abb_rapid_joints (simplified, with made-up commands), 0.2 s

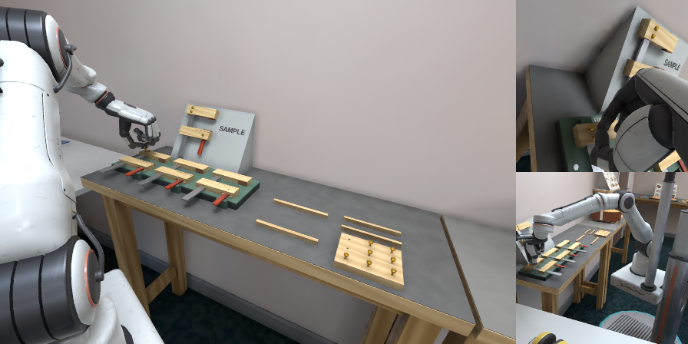R joints -72 34 73 -71 93 74, 416 575 56, 8 -3 -100, 94 -32 9, 0, tips 24 57 155, 27 74 157, 9 62 103, -14 57 91, -30 56 82. Torso joints 388. Base. Camera 95 -330 392, 65 63 -42, 72 -69 6
MoveAbsJ [-71.5,34.3,72.7,-71.0,92.5,74.1], v10, fine, tool0;
g_MoveTo 0.0;
Set_thumb [24.4,56.9,154.6];
Set_index [26.5,74.3,156.6];
Set_middle [9.0,61.9,102.8];
Set_ring [-13.9,57.4,91.1];
Set_little [-30.1,55.9,82.5];
Set_torso [387.8];
Set_base [0.0,0.0,0.0];

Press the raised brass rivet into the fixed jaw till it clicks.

MoveAbsJ [-71.5,34.5,73.3,-70.8,91.8,74.8], v30, fine, tool0;
Set_thumb [24.6,59.3,153.8];
Set_index [26.5,72.3,155.6];
Set_middle [9.0,61.8,97.9];
Set_ring [-13.9,57.3,87.2];
Set_little [-29.7,56.7,79.3];
